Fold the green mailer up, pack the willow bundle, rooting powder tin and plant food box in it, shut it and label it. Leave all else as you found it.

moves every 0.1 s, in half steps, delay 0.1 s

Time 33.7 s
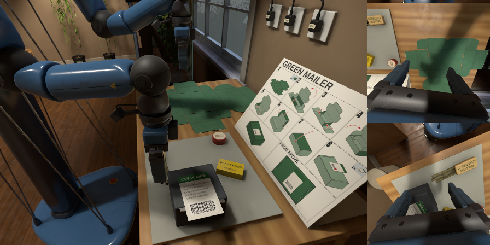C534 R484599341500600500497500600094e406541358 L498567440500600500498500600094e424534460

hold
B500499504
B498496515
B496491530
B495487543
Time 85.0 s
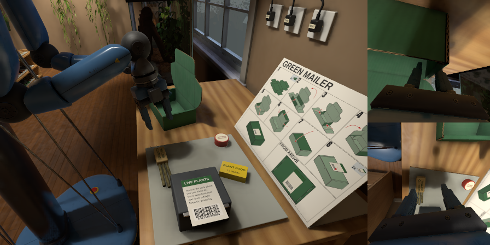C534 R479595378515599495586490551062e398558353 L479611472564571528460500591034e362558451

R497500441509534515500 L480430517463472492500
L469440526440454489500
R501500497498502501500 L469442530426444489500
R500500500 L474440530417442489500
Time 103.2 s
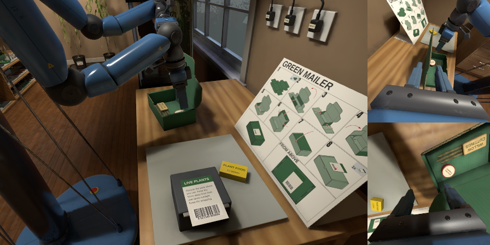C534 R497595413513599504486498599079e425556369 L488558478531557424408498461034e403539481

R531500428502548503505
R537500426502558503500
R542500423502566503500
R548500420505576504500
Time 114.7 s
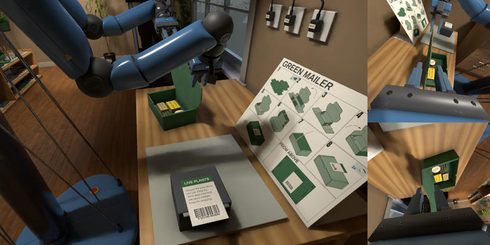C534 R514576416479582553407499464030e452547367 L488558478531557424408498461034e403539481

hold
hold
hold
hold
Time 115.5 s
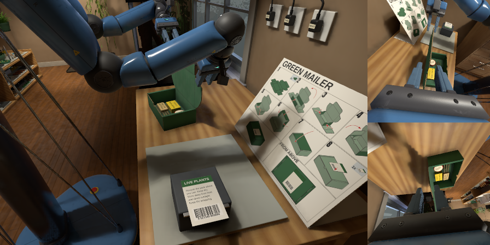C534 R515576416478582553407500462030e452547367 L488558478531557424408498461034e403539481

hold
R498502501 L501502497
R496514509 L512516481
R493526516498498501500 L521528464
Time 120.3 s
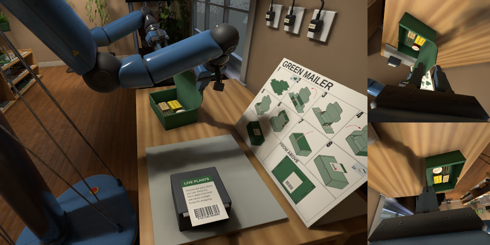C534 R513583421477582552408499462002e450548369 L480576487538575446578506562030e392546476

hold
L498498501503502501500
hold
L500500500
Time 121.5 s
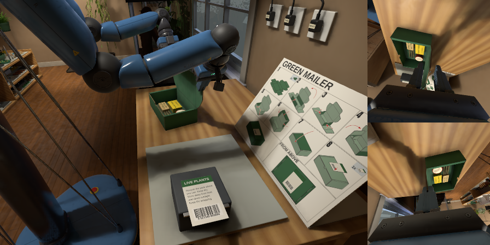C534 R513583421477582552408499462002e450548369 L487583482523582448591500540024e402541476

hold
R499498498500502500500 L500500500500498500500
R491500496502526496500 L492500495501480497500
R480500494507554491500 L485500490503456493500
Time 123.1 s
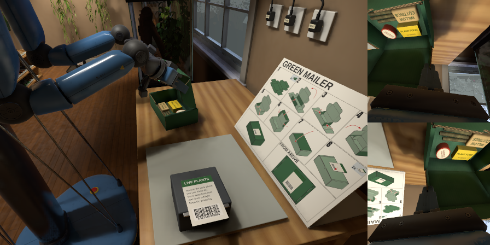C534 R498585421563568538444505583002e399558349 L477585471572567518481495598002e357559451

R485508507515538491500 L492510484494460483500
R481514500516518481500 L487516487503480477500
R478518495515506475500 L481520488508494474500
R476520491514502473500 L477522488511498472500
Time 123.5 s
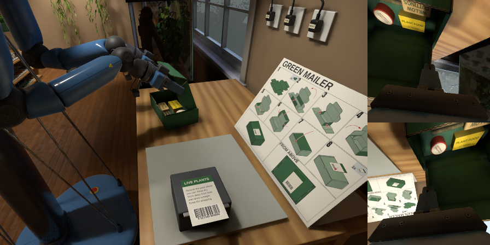C534 R495588422578555529466498594002e396557343 L476587468575555536456501590002e350559451

R479522492513500471500 L478524490513500471500
R481524492513500471500 L481526492513500471500
R484524493511500472500 L484526493511500472500
R485524495511500472500 L484526493512500474500
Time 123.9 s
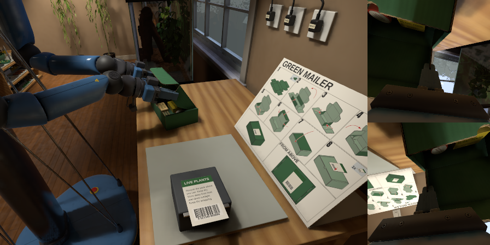C534 R491592420587536533466497594002e394555337 L471591466584536540456503590002e344558452

R487526494511500472500 L487528494512500474500
R488528496511500472500 L487530494512500474500
R490520499509498480500 L491522493509502480500
R496510500 L498512497
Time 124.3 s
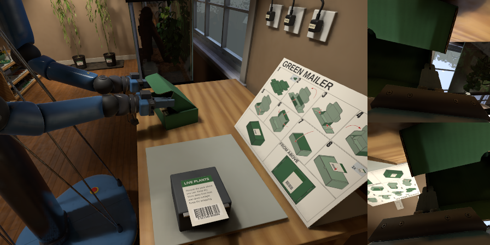C534 R487598419593510535465496594002e396555337 L468597465590511542457504590002e344558453

L503504498500502500500
R501500502498500501500
hold
hold
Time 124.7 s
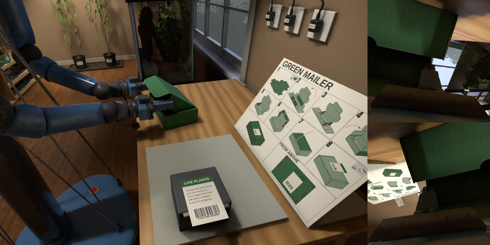C534 R487598419593508535465495593002e397555337 L468598465590508542457505590002e344558452

L499502503501502502512
L494502506
L472500496
L449496489
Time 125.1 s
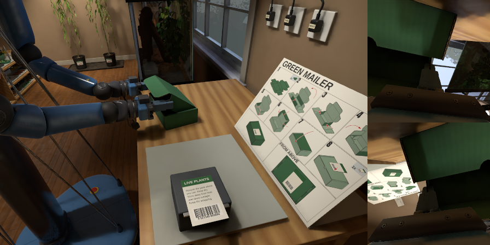C534 R487598419593508536464495593002e397555337 L466598465591508541458504591007e341558453

L447490513501498502500
R502500499 L459484541507494503504
L474466546517486506500
L485446537525478511503
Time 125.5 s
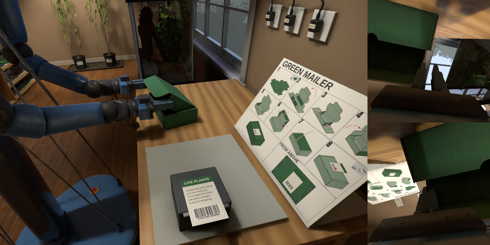C534 R487598419593508536464496593002e397555337 L456595469589509545455499589018e332556454

L492442526527476518500
L497444518523476523503
L500450512519478528500
L503456505516482535504
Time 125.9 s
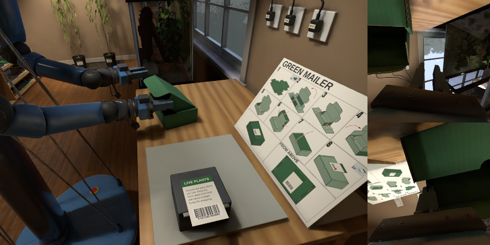C534 R487598419593508536464496593002e397555337 L454584474580510559444479580024e332556455

L505462497512488539500
L507468491507492543503
L510474485502500546500
L514478480499506549503
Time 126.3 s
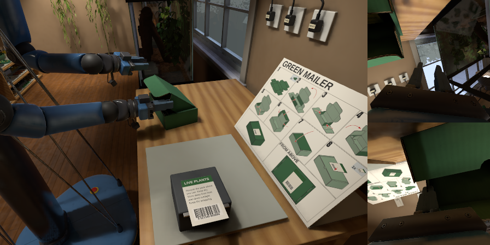C534 R487598419593509536464496593002e397555337 L455575473568528568448453571031e340557455

L517486474499514552500
L518492468498522555504
L521496462496530556500
L523502456496538556503
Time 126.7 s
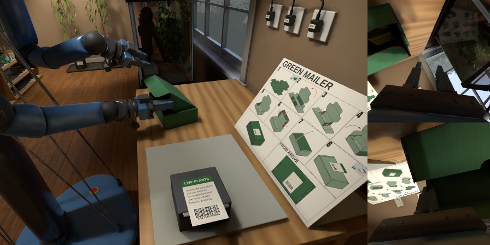C534 R487598419593509536464496593002e397555337 L458572468560551561474440576038e347558452

L526508450497548558500
L529514443496556559506
L532520437495566557500
L533524431493574558500
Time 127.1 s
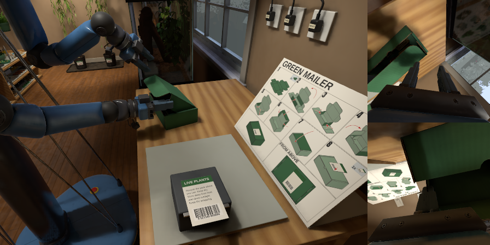C534 R487598419593509536464496593002e397555337 L465574455548580537537444574047e366558448

L536530427491580559500
L534530428489578556500
L520518455493548535500
L505504485497516511500
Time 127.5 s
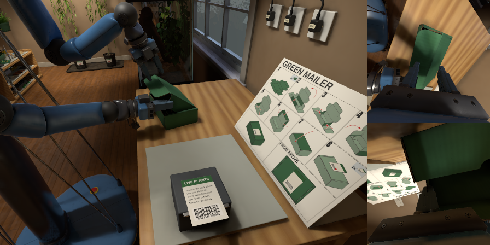C534 R487598419593509536464496593002e397555337 L471580441526596512585471544047e383554446

hold
hold
hold
hold
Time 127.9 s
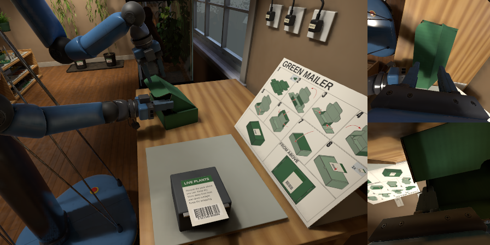C534 R487598419593508536465496593002e397556337 L471581439522597509589476538047e385553446

L505514504
L509526507
L509530507
R500500500500500500513 L508528505
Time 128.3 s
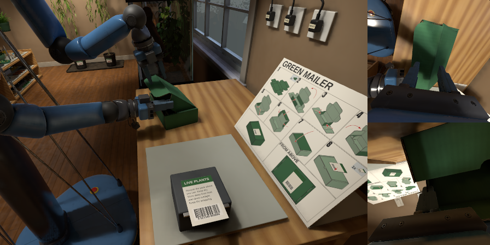C534 R487598419593508536465496593002e397555337 L472584440522597509589476538047e385553446

R502500496 L504516502
R501500490
R480498479
R464496468
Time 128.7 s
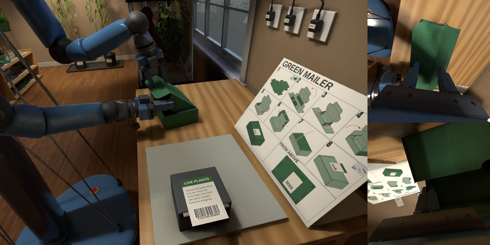C534 R487598417593508536465496593015e395555335 L473587441522597509589476538047e385553446

R486496445 L500500500
R517496427497502499500
R531494428489512497500
R536490439481520495496
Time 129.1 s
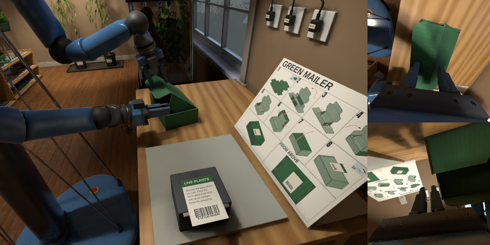C534 R486597404594509534466498594015e386552331 L473587441522597509589476538047e385553446

R539488453474524495500
R537486461469526500500
R535488469468528505500
R532492476467526511500
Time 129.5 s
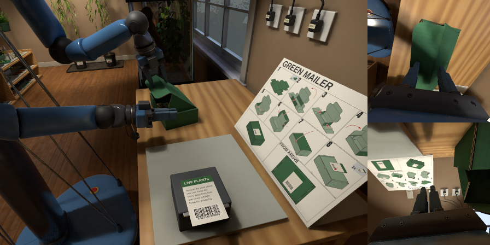C534 R493595395598512517481515597011e385552333 L473587441522597509589476538047e385553446

R530494484468522517500
R531492489470518520500
R529496494471512525500
R529498501473508528503
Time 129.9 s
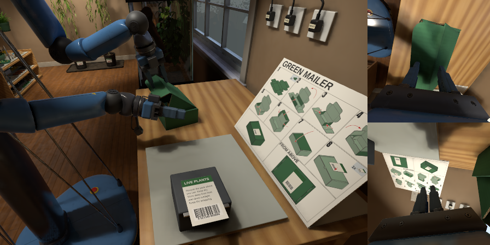C534 R500593390596527495494539592011e391555339 L473587441522597509589476538047e385553446

R527500507475502532500
R524502513475496536500
R523504519479490538500
R523506526482482539493
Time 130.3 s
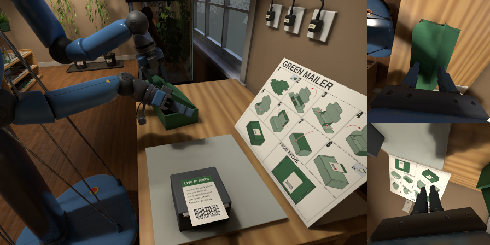C534 R506594392586549488482553583014e397557347 L473587441522597509589476538047e385553446

R521508532482474539500
R520508537483466538500
R518510545485458537500
R517512551489452537500
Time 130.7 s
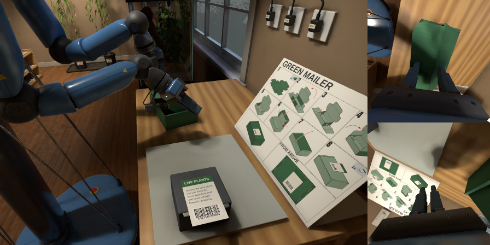C534 R510595399573569496454553571013e404558354 L473587441522597509589476538047e385553446

R515514556493444535500
R515516563494436532495
R513518569497430530500
R512520574504428530500
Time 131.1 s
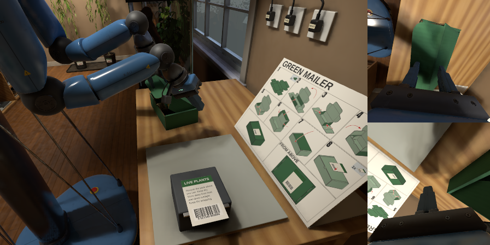C534 R514598411549585516418540540000e416558362 L473587441522597509589476538047e385553446

R511522580510424532500
R508524584512422532500
R501522579512436532500
R494522571511452531500
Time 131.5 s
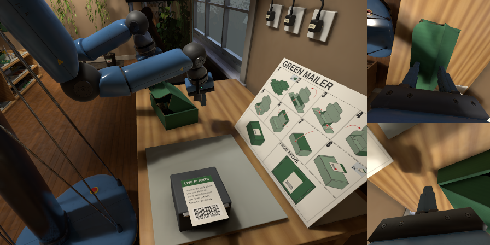C534 R517604431506591542403515482000e444550374 L473587441522597509589476538047e385553446

R484524570509464527500
R471528576506480517500
R459532576502492508500
R454532563
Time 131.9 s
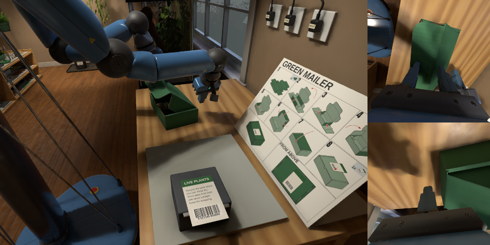C534 R514609445482587546407501462000e455542382 L474587441522597509589476538047e385553446

R458524542
R462514514
R472504496502500499500
R486500492
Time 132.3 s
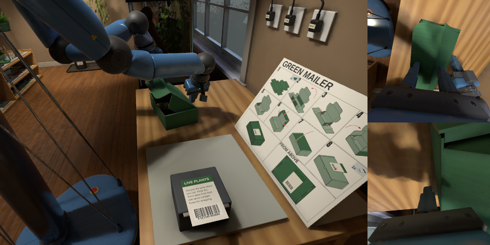C534 R505614455481587546408500461000e451543385 L474587441522597509589476538047e385553446

hold
hold
R501500497500502500500 L503514501
R503500493500504500500 L504526500502502496492
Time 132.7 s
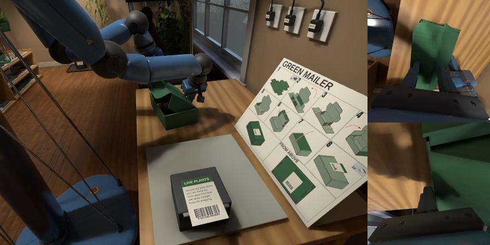C534 R503614454481587546408500461000e449545384 L474587441522597509589476538047e385553446

L504526500509504480500
L505522501517502462487
L504518502521500453500
L504512502521500450500
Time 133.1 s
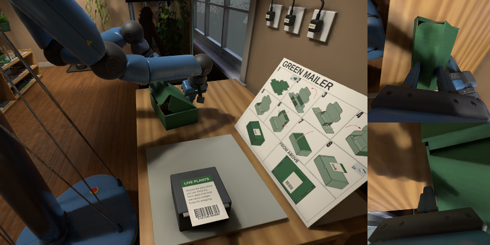C534 R503614453482586547407500463000e449545383 L475593441540590517583457534036e372557447

L507510503521500450500
L507510503519500451500
L500514500516500460500
L495520499513500471500
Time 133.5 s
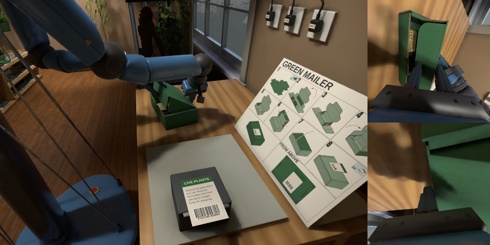C534 R503614453482586547407501463000e449545383 L475595441566570527565428527035e360558449

L493522497510502478500
L493524497508500481500
L493524497504500488500
L492524498500500500505
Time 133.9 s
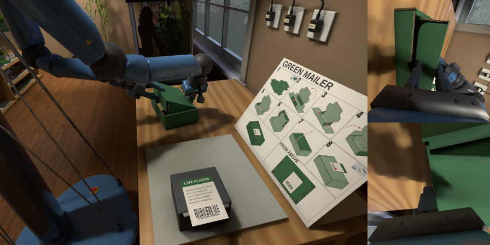C534 R503614453482587547407501463000e449545383 L474600440578554532550416520035e354559451

L492520498491500520500
L489516497483500538511
L488514496479500547500
L484526493479500550508
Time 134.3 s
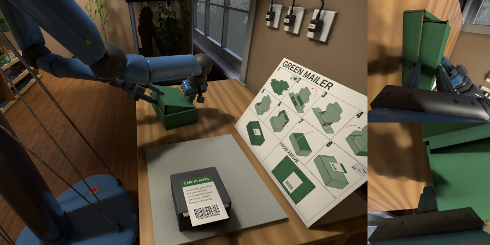C534 R503614453482587547407501462000e449545383 L472602440571565528560424525044e356559450

L484532493483500545500
R505498501 L485542495485500537500
R517484506 L486550497489500528500
R528466511 L492546498492500519500
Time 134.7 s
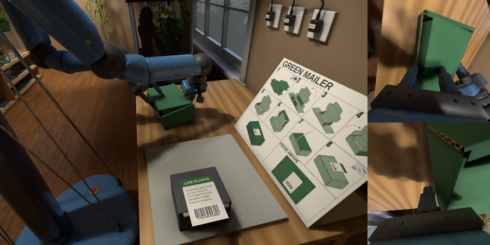C534 R503614453482587547407501463000e449545384 L469605438547586519580449533050e365558448

R522448510 L497520502496500512500
R512436504 L506490506
R505428501 L509482507
R500428500 L503488501
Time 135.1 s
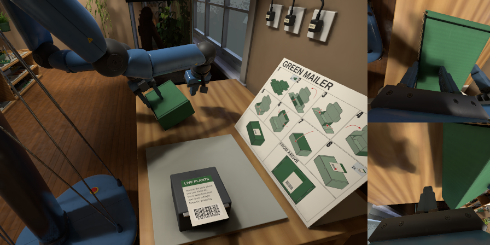C534 R507603454482587547407501463000e451544384 L468606438539591516584458534052e368558447

R496454500
R496482500
hold
hold
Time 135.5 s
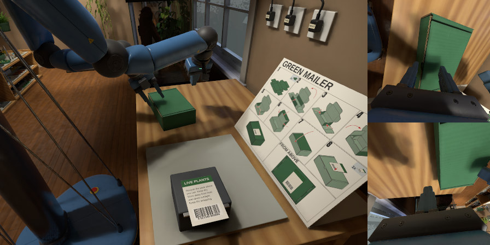C534 R507593454482587547407501463000e450544384 L468604438539591516584458534052e368558447

hold
hold
R500500500
L497498499
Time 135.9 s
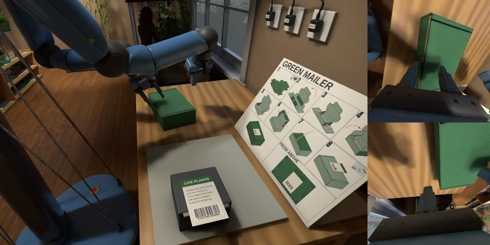C534 R507593455481587547407500463000e451544384 L469604438539591516584458534052e368558447

R502500499
R502500499
hold
hold
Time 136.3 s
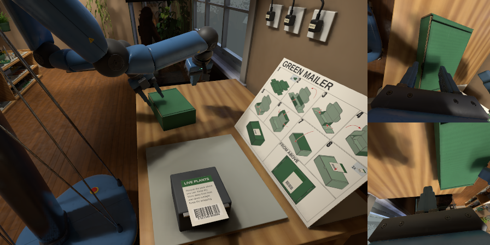C534 R507593454482587547407500463000e451544384 L468604438539591516584458534052e368558447

R500498458505514504510 L512478528496500512494
R502498415510528508507 L524458556490500522488
R503500396511532510500 L529450564489500525500
R503500396510532513510 L528452562490500527482
